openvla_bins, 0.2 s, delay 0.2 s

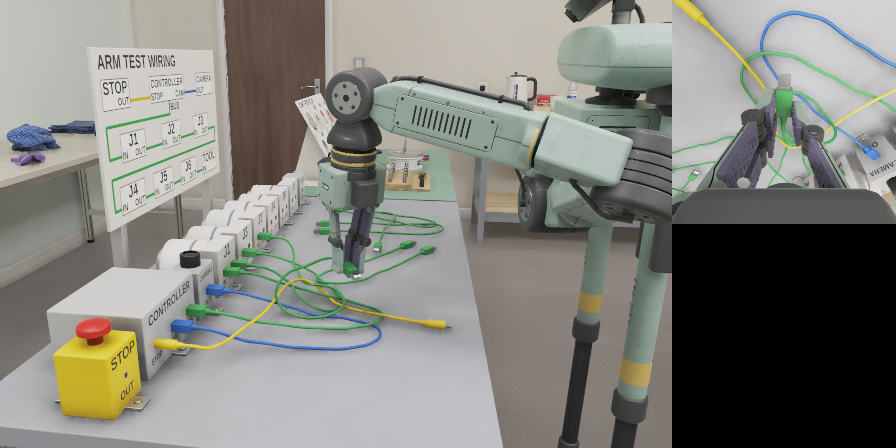R 15 53 864, -6 92 38, -87 14 -47, 15. Base. Camera 398, 0 -96 -28

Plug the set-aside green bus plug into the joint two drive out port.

125 123 144 127 155 135 0 128 128 128
